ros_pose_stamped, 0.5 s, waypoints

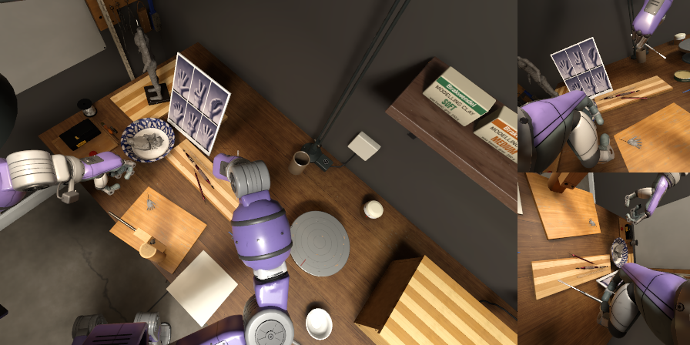R 575 -434 191, 46 -44 -77, 30 89 -33, 0, tips 17 39 106, 19 53 108, 7 45 63, -10 43 57. L 542 -118 148, -15 -16 -98, -82 58 3, 10, tips 18 -29 106, 18 -64 107, 6 -44 74, -10 -40 66. Camera 274 -386 870, 39 -14 -91, -4 -99 14
right_pose: {position: {x: 0.5751, y: -0.4342, z: 0.1912}, orientation: {x: 0.102, y: 0.936, z: -0.206, w: 0.267}}
right_gripper: {position: 0.0000}
right_thumb: {thumb_x: 0.0172, thumb_y: 0.0388, thumb_z: 0.1059}
right_index: {index_x: 0.0191, index_y: 0.0527, index_z: 0.1083}
right_middle: {middle_x: 0.0066, middle_y: 0.0452, middle_z: 0.0628}
right_ring: {ring_x: -0.0098, ring_y: 0.0432, ring_z: 0.0568}
left_pose: {position: {x: 0.5416, y: -0.1179, z: 0.1479}, orientation: {x: 0.458, y: -0.882, z: 0.037, w: 0.105}}
left_gripper: {position: 0.0099}
left_thumb: {thumb_x: 0.0176, thumb_y: -0.0294, thumb_z: 0.1063}
left_index: {index_x: 0.0180, index_y: -0.0644, index_z: 0.1074}
left_middle: {middle_x: 0.0062, middle_y: -0.0440, middle_z: 0.0739}
left_ring: {ring_x: -0.0100, ring_y: -0.0397, ring_z: 0.0658}

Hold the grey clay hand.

right_pose: {position: {x: 0.6123, y: -0.5313, z: 0.2038}, orientation: {x: 0.265, y: 0.863, z: -0.265, w: 0.338}}
right_gripper: {position: 0.0002}
right_thumb: {thumb_x: 0.0212, thumb_y: 0.0538, thumb_z: 0.0979}
right_index: {index_x: 0.0229, index_y: 0.0367, index_z: 0.0958}
right_middle: {middle_x: 0.0066, middle_y: 0.0452, middle_z: 0.0633}
right_ring: {ring_x: -0.0098, ring_y: 0.0432, ring_z: 0.0563}
left_pose: {position: {x: 0.5448, y: -0.1351, z: 0.0867}, orientation: {x: 0.376, y: -0.916, z: 0.049, w: 0.131}}
left_gripper: {position: 0.0105}
left_thumb: {thumb_x: 0.0175, thumb_y: -0.0288, thumb_z: 0.1065}
left_index: {index_x: 0.0179, index_y: -0.0650, index_z: 0.1075}
left_middle: {middle_x: 0.0062, middle_y: -0.0436, middle_z: 0.0736}
left_ring: {ring_x: -0.0100, ring_y: -0.0406, ring_z: 0.0658}
